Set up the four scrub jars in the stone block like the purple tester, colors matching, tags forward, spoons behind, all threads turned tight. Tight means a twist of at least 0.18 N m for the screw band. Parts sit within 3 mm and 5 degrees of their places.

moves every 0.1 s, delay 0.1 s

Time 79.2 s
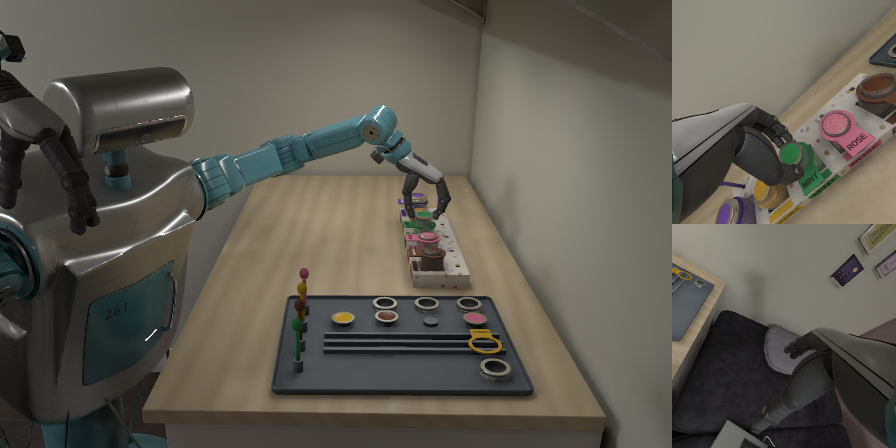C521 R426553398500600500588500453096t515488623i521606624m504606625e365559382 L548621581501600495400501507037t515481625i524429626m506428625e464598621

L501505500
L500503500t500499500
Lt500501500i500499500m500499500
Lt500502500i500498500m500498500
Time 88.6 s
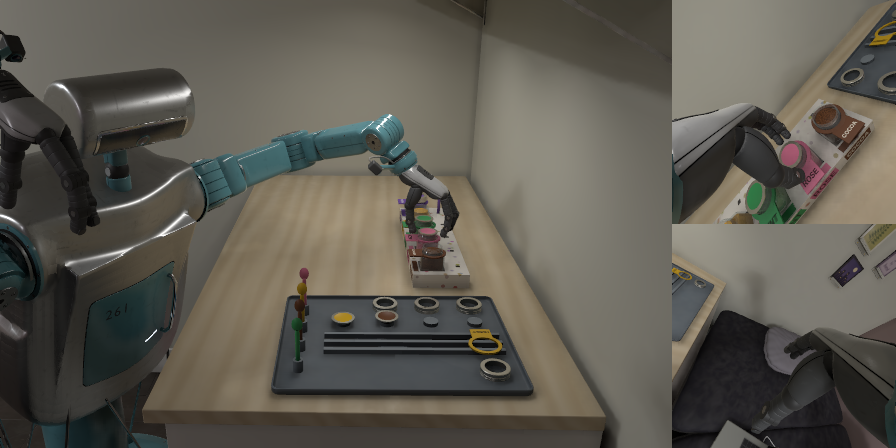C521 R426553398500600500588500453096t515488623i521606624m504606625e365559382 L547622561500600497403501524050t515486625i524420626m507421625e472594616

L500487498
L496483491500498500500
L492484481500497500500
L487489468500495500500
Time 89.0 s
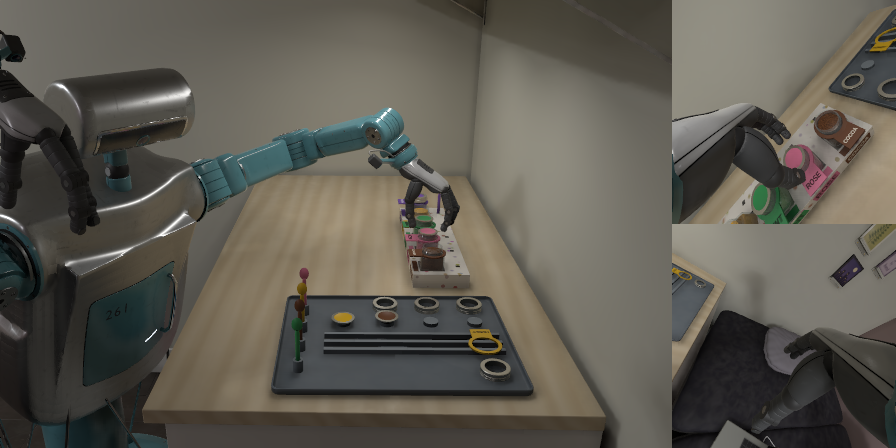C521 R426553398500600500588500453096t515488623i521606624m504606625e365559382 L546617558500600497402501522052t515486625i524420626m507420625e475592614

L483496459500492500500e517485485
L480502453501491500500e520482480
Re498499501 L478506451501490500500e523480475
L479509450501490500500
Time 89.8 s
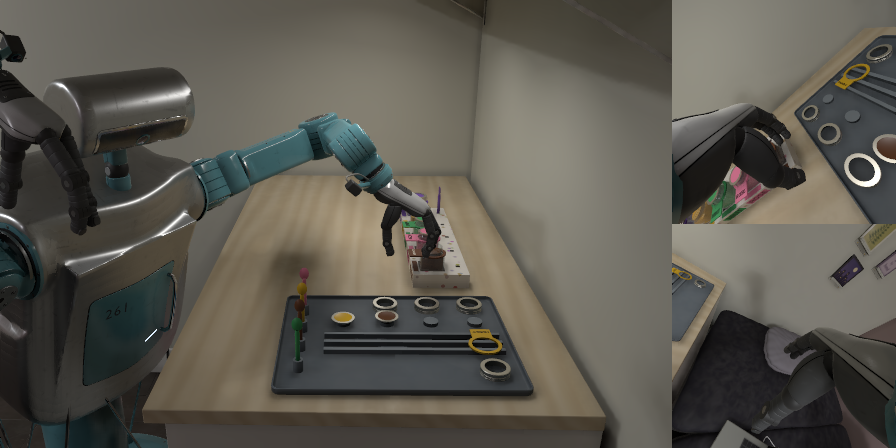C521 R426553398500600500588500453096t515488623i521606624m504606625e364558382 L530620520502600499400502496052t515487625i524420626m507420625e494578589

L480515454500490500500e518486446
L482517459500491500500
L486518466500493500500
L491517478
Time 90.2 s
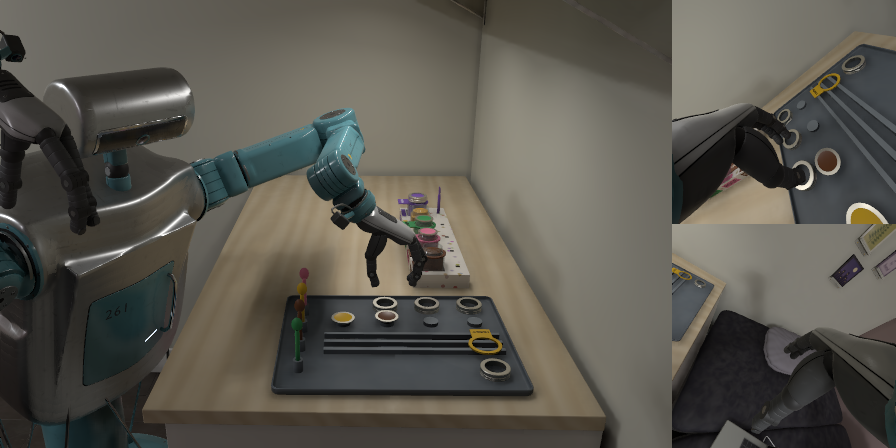C521 R426553398500600500588500453096t515488623i521606624m504606625e364558382 L523626501502600500402502483052t515487625i524420626m507420625e501574568

L495515488500499500500
L498510496
L500507499
hold
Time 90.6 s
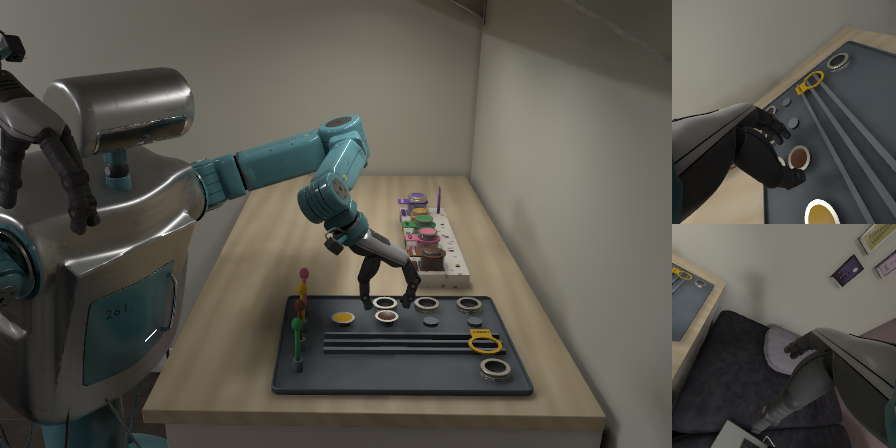C521 R426553398500600500588500453096t515488623i521606624m504606625e364558382 L521632496502600500402502481052t515487625i524420626m507420625e502576564

hold
hold
L500504500
L500509500
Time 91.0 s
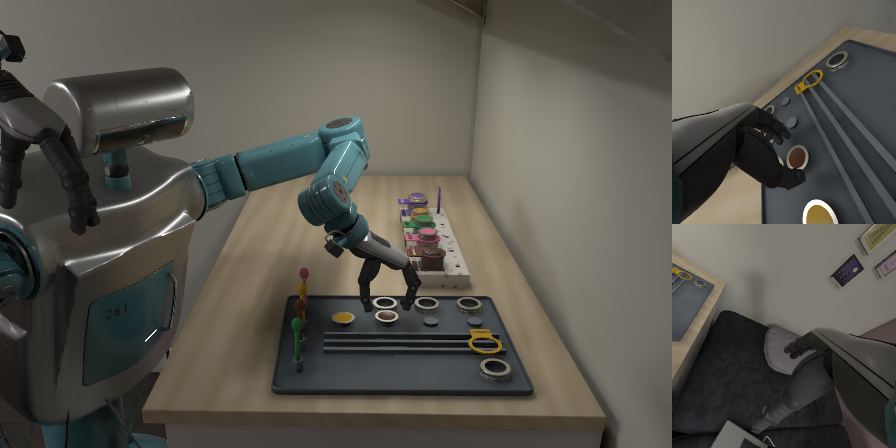C521 R426553398500600500588500453096t515488623i521606624m504606625e364558382 L521633496502600500402502481052t515487625i524420626m507420625e502577564

L500512500
L500511500t500497500i500503500m500503500
L500507500t500491500i500509500m500509500
L500504500t500498500i500502500m500502500
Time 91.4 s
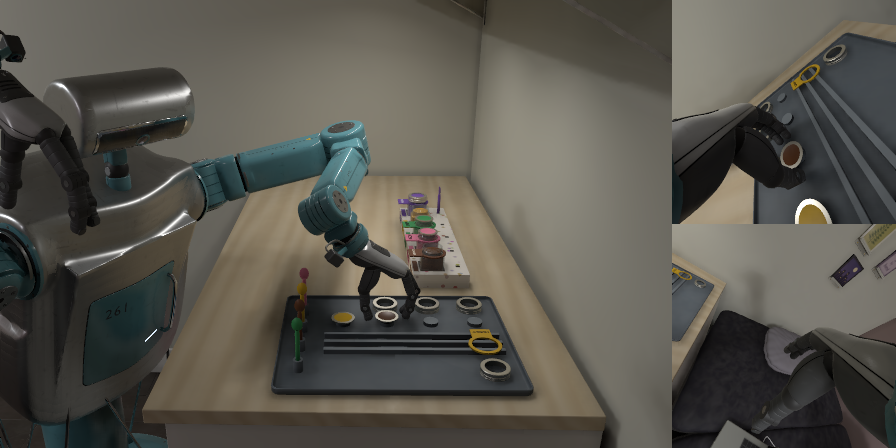C521 R426553398500600500588500453096t515488623i521606624m504606625e364558382 L521637496502600500402502481046t515484625i524424626m507423625e503579563

L500502500t500498500i500501500m500501500
Lt500498500i500504500m500503500
Lt500495500i500507500m500505500
Lt500495500m500505500
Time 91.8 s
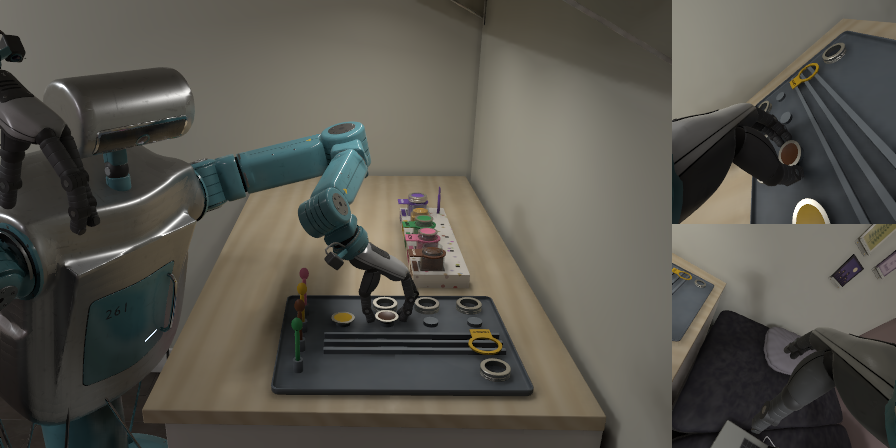C521 R426553398500600500588500453096t515488623i521606624m504606625e364558382 L521638496502600500402502481038t515481625i524428626m507427625e503579563

Lt500498499i500503499m500500499
Lt501498499
hold
hold
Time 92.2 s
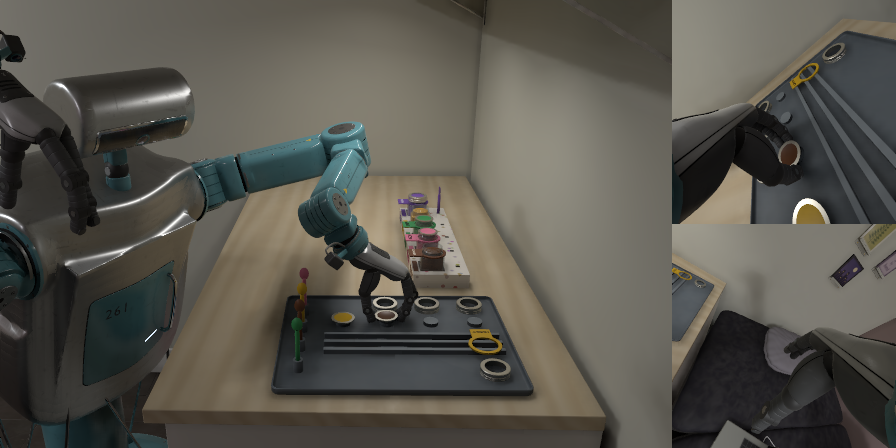C521 R426553398500600500588500453096t515488623i521606624m504606625e364558382 L521638496502600500402502481037t515481624i524429625m507427625e503579563

L501494501
L502488503
L506484509500502500500
L510483517500505500500e493491524
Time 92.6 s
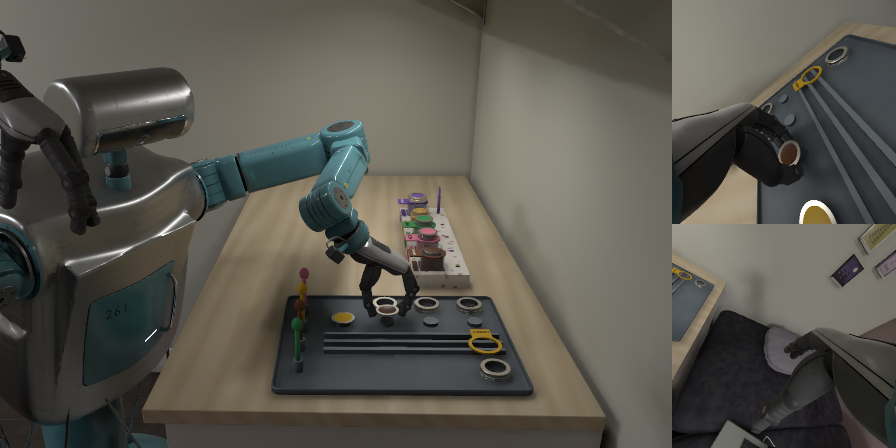C521 R426553398500600500588500453096t515488623i521606624m504606625e364558382 L522634498502600500402502482037t515481624i524429625m507427625e502578566

L516481527500510500500
L520479535500514500500
L523480539500517500500
L524480540500517500500
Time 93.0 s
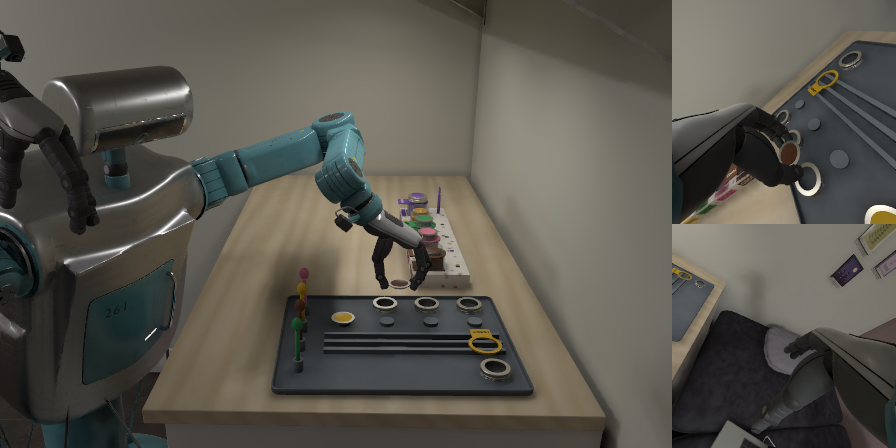C521 R426553398500600500588500453096t515488623i521606624m504606625e364558382 L530625511502600500400502501037t515481624i524429625m507427625e496578585

L524481541500517500500
L524482541500517500500
L524485541501517499500
L523487540501516499500
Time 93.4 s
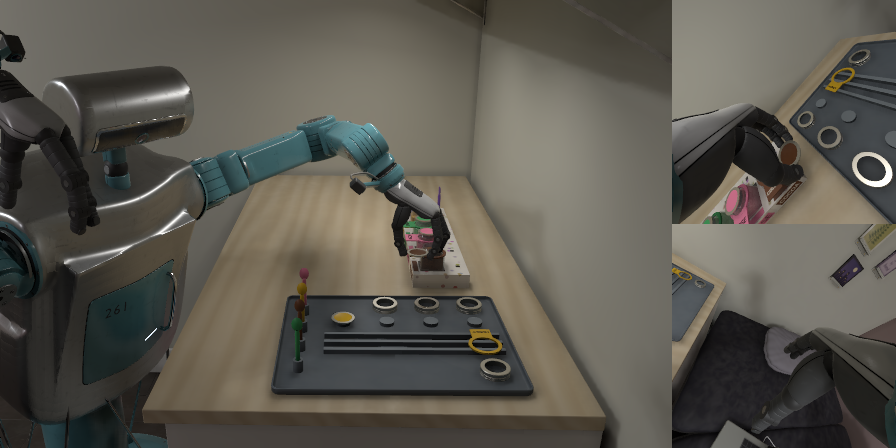C521 R426553398500600500588500453096t515488623i521606624m504606625e364558382 L540618529502600499403502525037t515481624i524429625m507427625e487584602

L520493534500513500500
L516500527500509500500
L510507516500505500500
L504510507
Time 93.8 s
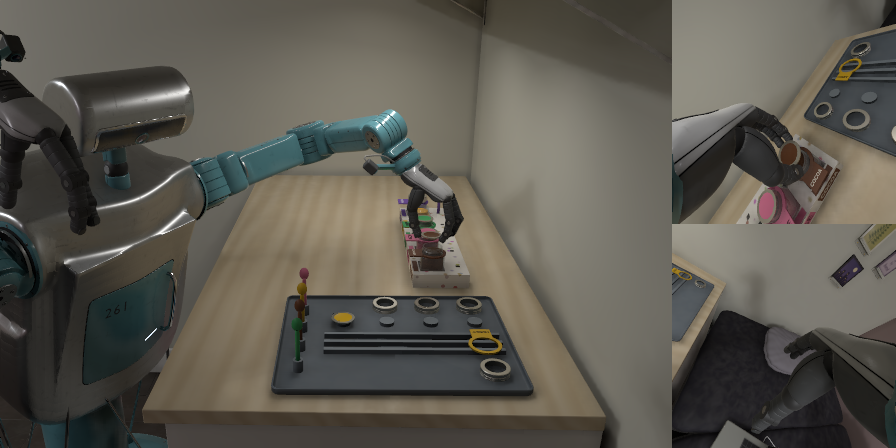C521 R426553398500600500588500453096t515488623i521606624m504606625e364558382 L546617540502600498408502538037t515481624i524429625m507427625e482587608

L501510502501501500500
L501506500
hold
hold
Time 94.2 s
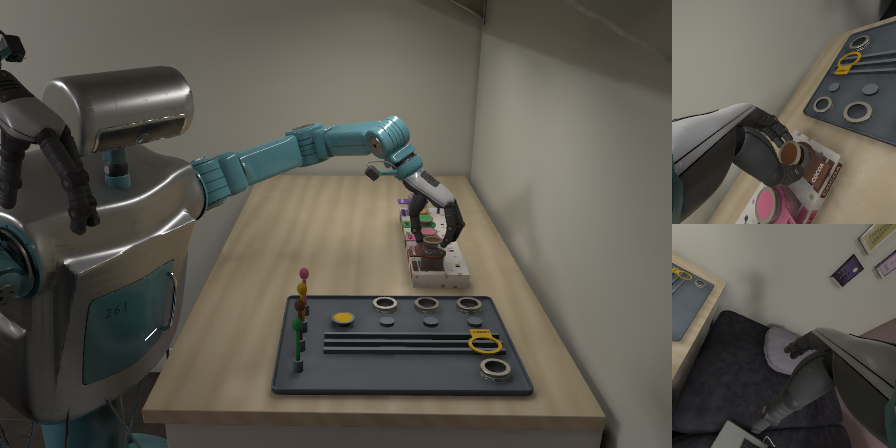C521 R426553398500600500588500453096t515488623i521606624m504606625e364558382 L547620541502600499408502539037t515481624i524429625m507427625e481588608

hold
L499504499502500499500
L499507498504500499500
L500508498
L500506499t500498500i500501500
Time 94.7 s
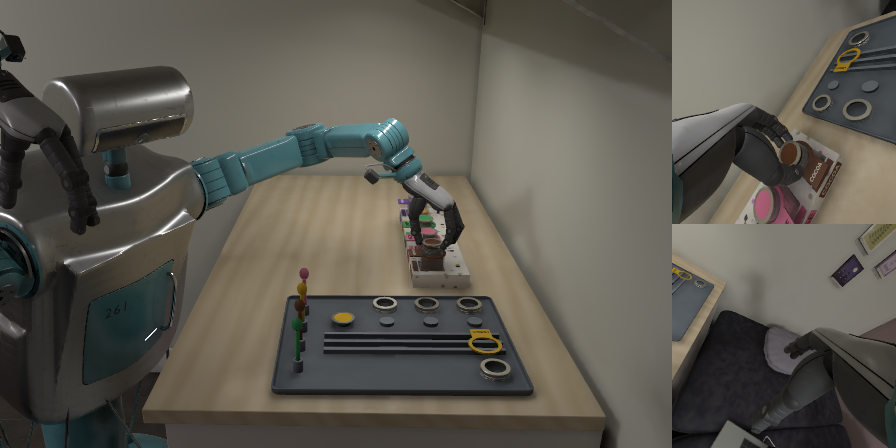C521 R426553398500600500588500453096t515488623i521606624m504606625e364558382 L547622541502600503408501539037t515481624i524429625m507427625e482588608

Lt500499500
Lt500501500i500499500
Lt500502500i500498500m500498500
Lt500503500i500498500m500497500
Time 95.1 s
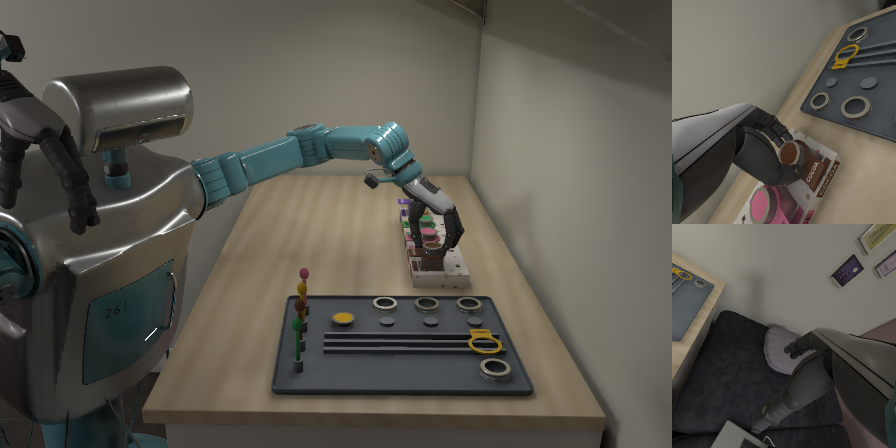C521 R426553398500600500588500453096t515488623i521606624m504606625e364558382 L547623540502600503408501539038t515481624i524429626m507427625e482588608

Lt500503500i500497500m500497500
Lt500504500i500493500m500496500
hold
Lm500497501
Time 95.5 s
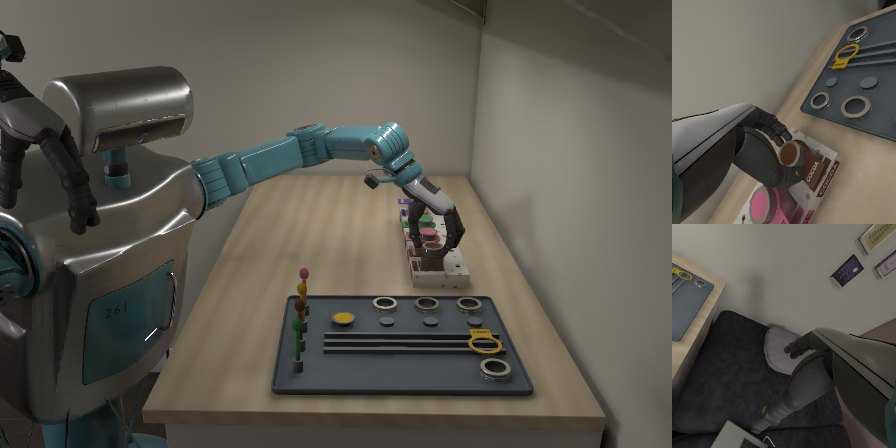C521 R426553398500600500588500453096t515488623i521606624m504606625e364558382 L547623541502600503408501539047t515485624i524423626m507423625e482588608

hold
hold
hold
L500494500t500504500i499496500m500497500
L500488498
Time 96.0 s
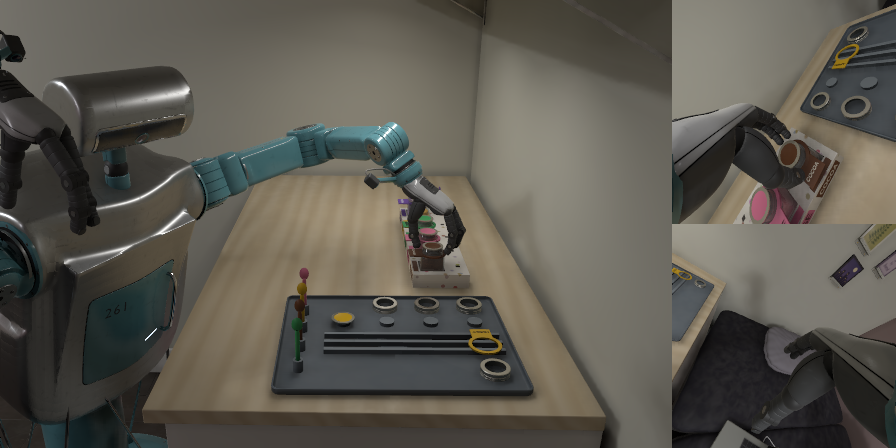C521 R426553398500600500588500453096t515488623i521606624m504606625e364558382 L547623541502600503408501539050t515486624i524421626m507421626e482588608

L502486489500501500500t500503500m500497500
Re500500501 L503488478500502500500i500499500e512486485
L505493464500504500500
L507497454500505500500
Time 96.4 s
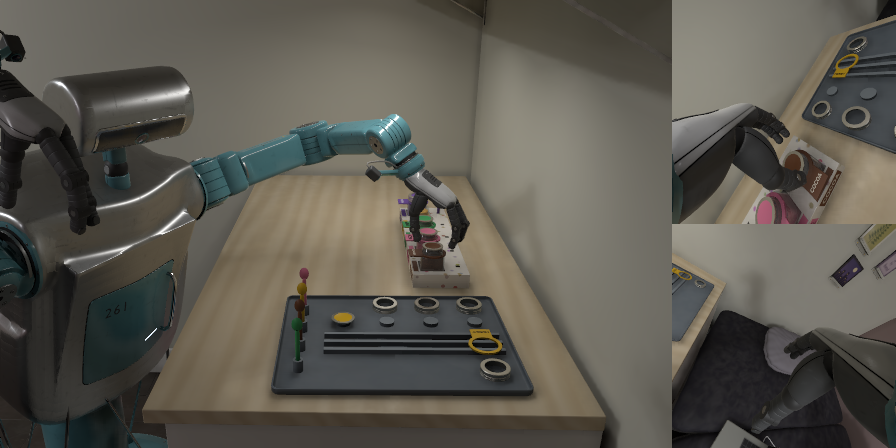C521 R426553398500600500588500452096t515488623i521606624m504606625e364558382 L548617534502600503409501541057t515489624i523417626m507417626e487583602

L508503448499506501500
L508506447499507501500
L508507446499508500500
L508508446499508500500e517493459
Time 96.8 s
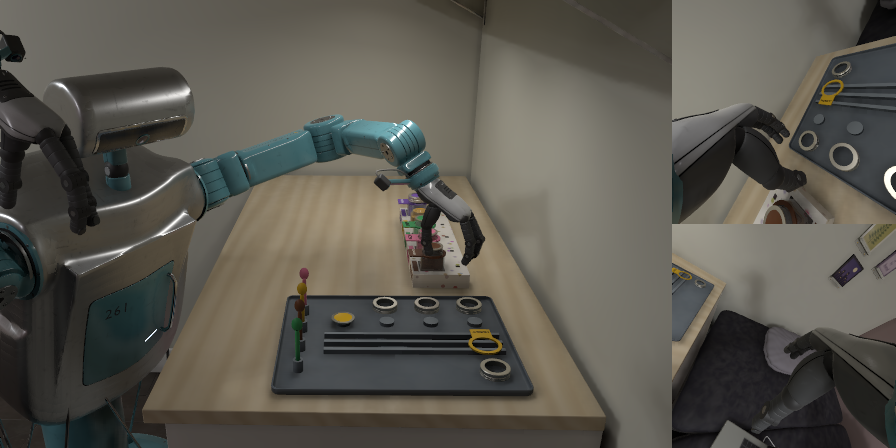C521 R426553398500600500588500453096t515488623i521606624m504606625e364558383 L551619513501600502413500550057t515489624i524417626m507417626e497580586

Re503502499 L508509446499507500500
L508508446499507500500
L508509446499507500500
L508508446499507500500
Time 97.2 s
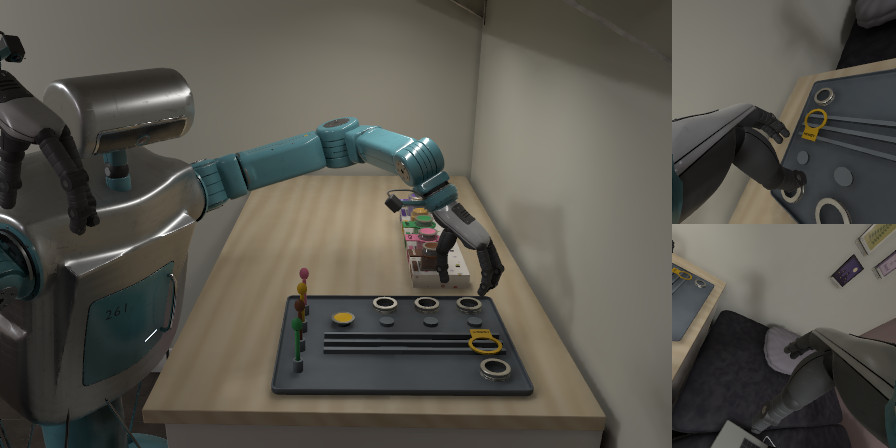C521 R426553398500600500588500453096t515488623i521606624m504606625e365559382 L555622489501600501419500559057t515489624i524417626m507417626e503579566

L508509447499507500500e505504447
L508511448499507500500
L507512453499506500500
L506513461500505500500
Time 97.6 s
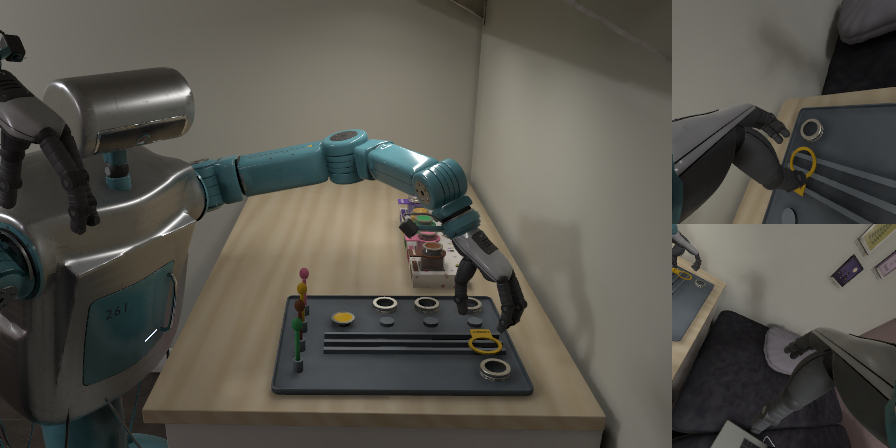C521 R426553398500600500588500453096t515488623i521606624m504606625e365558382 L558626467500600500425500567057t515489624i524417626m507417626e504582544

L504512473
L503511484
L502509493499500499500
L501506498
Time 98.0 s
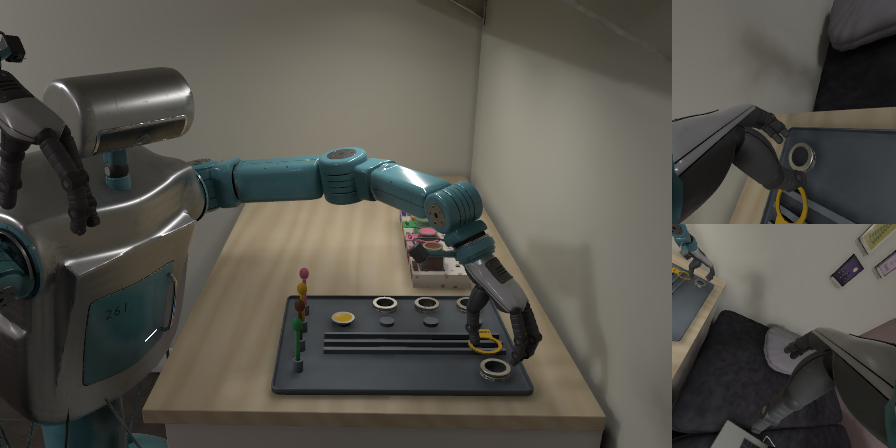C521 R426553398500600500588500453096t515488623i521606624m504606625e365558382 L560631457500600500428499569057t515489624i524417626m507417626e502586534

L500503501
hold
hold
hold
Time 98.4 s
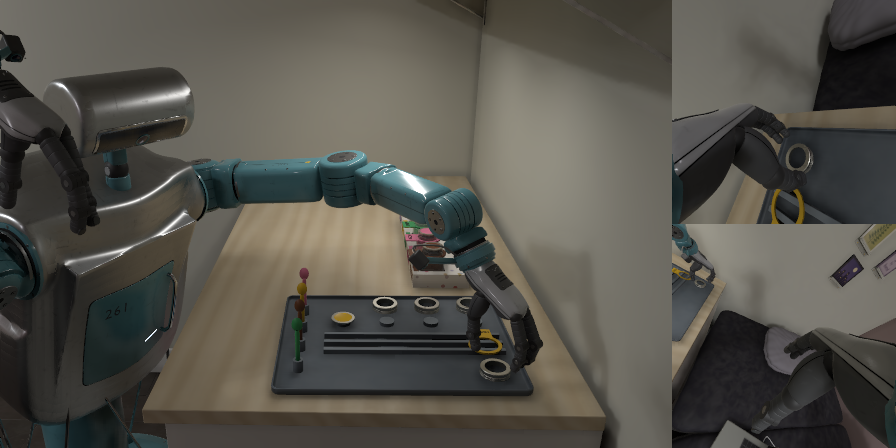C521 R426553398500600500588500453096t515488623i521606624m504606625e365558382 L560633457500600500428500569057t515489624i524417626m507417626e503586534

L500504500
L500508500
L500512501
L500512501t500497500i500502500m500503500
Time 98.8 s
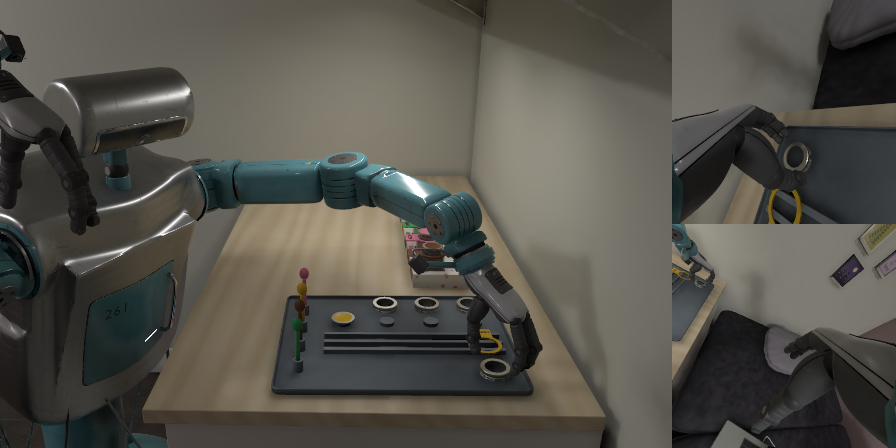C521 R426553398500600500588500453096t515488623i521606624m504606625e365558382 L560635457500600500428500569057t515489624i524417626m507417626e503588535

L500509500t500491500i500508500m500509500
L500505500t500488500i500512500m500512500
Lt500499500i500501500m500501500
Lt501494499i500502499m500502499
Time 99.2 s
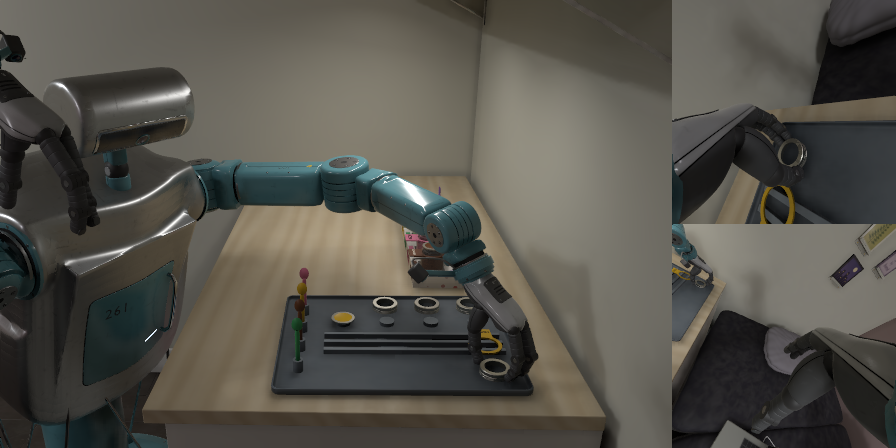C521 R426553398500600500588500453096t515488623i521606624m504606625e365558382 L560638457500600500428500569043t515483625i524425626m507425626e503589535

Lt501486498i499504499m499505498
Lt502479496i499510498m499510497
Lt501482496
Lt501482496i499511498m500511497
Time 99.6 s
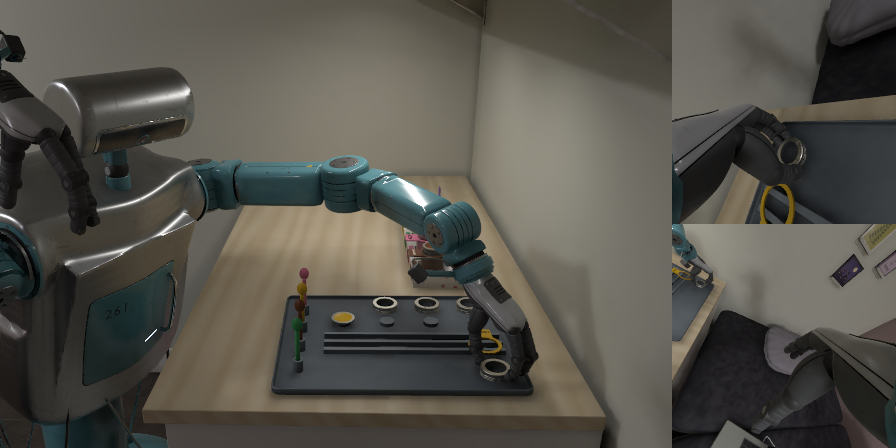C521 R426553398500600500588500453096t515488623i521606624m504606625e365558382 L560638457500600500428500569040t515479624i524424625m506425625e503589535

hold
hold
L500493500
L500486502500499500500
L499479512500496500500e502484511
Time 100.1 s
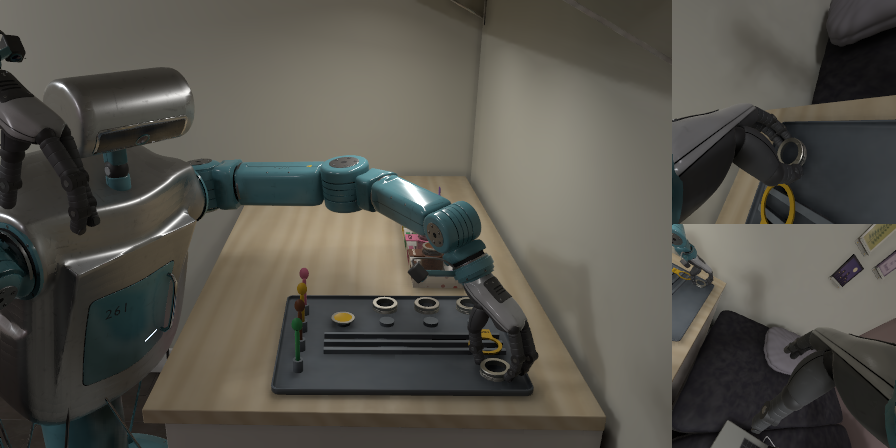C521 R426553398500600500588500453096t515488623i521606624m504606625e365558382 L560636457500600500428500569040t515480624i524425625m506426625e503588535

L498477523500493500500
L497479530500488500500
L497485532500484500500
L497489532500481501500
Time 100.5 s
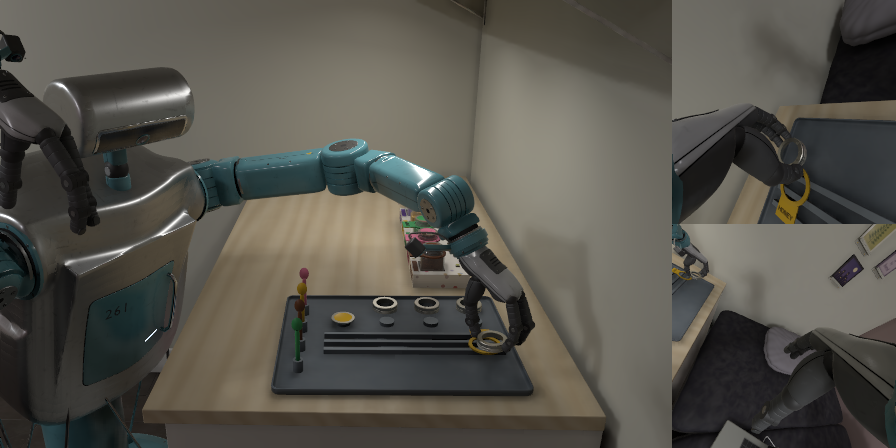C521 R426553398500600500588500453096t515488623i521606624m504606625e365558382 L559628467501600500419501559040t515480624i524425625m506426625e504581547

L497491531500481501500
L497492529501481500500e497487519
L498494529501481500500e497488516
L498494529500481500500e497490516
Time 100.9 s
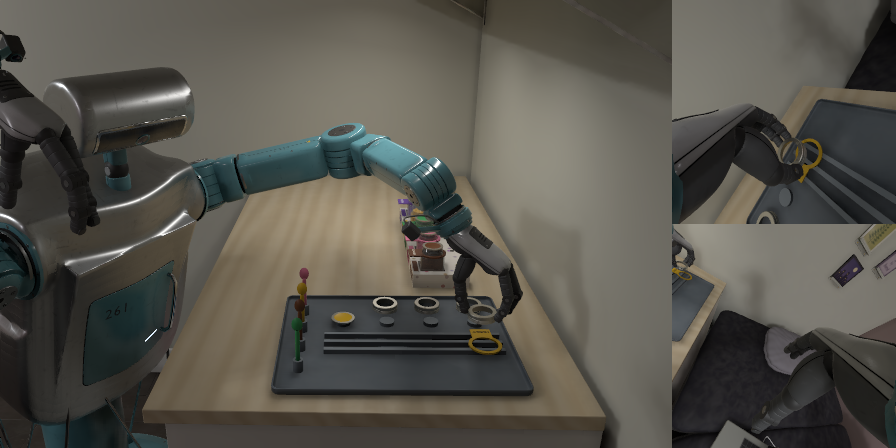C521 R426553398500600500588500453096t515488623i521606624m504606625e365559382 L558624480501600500406500534040t515480624i524425625m506426625e503576556

L498495530500481501500t500481496m500510498
L497495530500481500500
L496495529500481500500
L497495530501481500500
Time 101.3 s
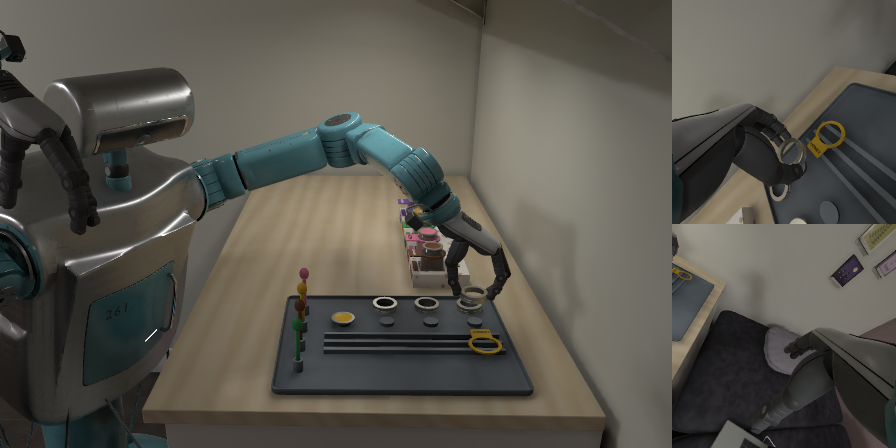C521 R426553398500600500588500453096t515488623i521606624m504606625e365559382 L556622492501600499400501507040t515480624i524425625m506426625e502573563

L498496530501481501500
L497496529500481501500
L497495529500481500500
L497495530501482500500e497495511
